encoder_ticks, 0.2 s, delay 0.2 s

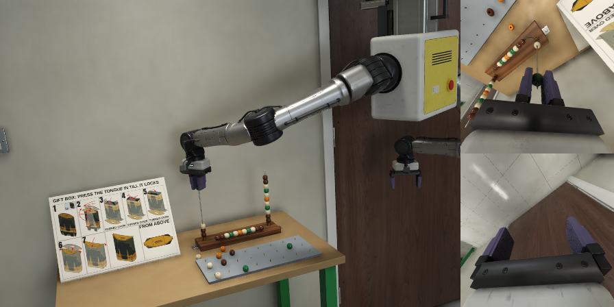R joints -41 4 -5 130 0 -89 58, 140 -220 850, 0 0 -100, 78 62 0, 94. L joints 55 56 -61 59 75 -79 -75, 557 564 1001, 0 0 -100, 96 27 0, 19. Torso joints 503. Base. Camera -705 1537 1503, 72 -65 -24, -69 -72 -9
1579,2092,1991,3532,2045,1036,2707,94,2678,2686,1349,2714,2898,1145,1192,19,503,0,0,2048

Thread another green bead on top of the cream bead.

1579,2092,1991,3532,2046,1036,2707,94,2677,2685,1349,2714,2897,1147,1192,34,503,0,0,2048
